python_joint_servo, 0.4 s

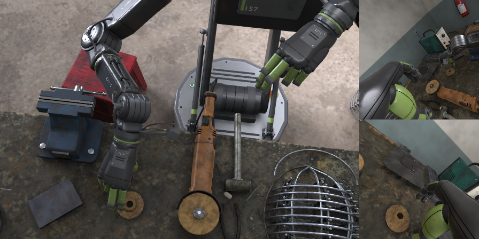R joints 37 46 -30 105 24 -72 42, 585 -316 836, 27 -6 -96, 95 -15 28, 63, tips 15 8 124, 24 86 125, 6 86 125, -10 40 66, -21 39 60. L joints 84 23 -44 132 -118 97 -127, 369 -10 1084, 28 -25 -93, -71 60 -37, 63, tips 15 -8 124, 24 -86 125, 7 -86 125, -10 -40 66, -22 -39 60. Torso joints 309. Camera 801 -169 1766, -42 -3 -91, -12 99 2
right.servo_j([0.644, 0.806, -0.516, 1.831, 0.413, -1.249, 0.725])
right.gripper.move(0.063)
right.move_thumb(0.015, 0.008, 0.124)
right.move_index(0.024, 0.086, 0.125)
right.move_middle(0.006, 0.086, 0.125)
right.move_ring(-0.010, 0.040, 0.066)
right.move_little(-0.021, 0.039, 0.060)
left.servo_j([1.467, 0.403, -0.760, 2.309, -2.053, 1.694, -2.210])
left.gripper.move(0.063)
left.move_thumb(0.015, -0.008, 0.124)
left.move_index(0.024, -0.086, 0.125)
left.move_middle(0.007, -0.086, 0.125)
left.move_ring(-0.010, -0.040, 0.066)
left.move_little(-0.022, -0.039, 0.060)
torso.move(0.309)

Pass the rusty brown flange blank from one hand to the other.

right.servo_j([0.721, 0.751, -0.552, 1.724, 0.498, -1.336, 0.663])
right.move_middle(0.006, 0.087, 0.125)
right.move_little(-0.021, 0.039, 0.059)
left.servo_j([1.467, 0.404, -0.760, 2.308, -2.052, 1.693, -2.211])
left.move_little(-0.021, -0.039, 0.060)
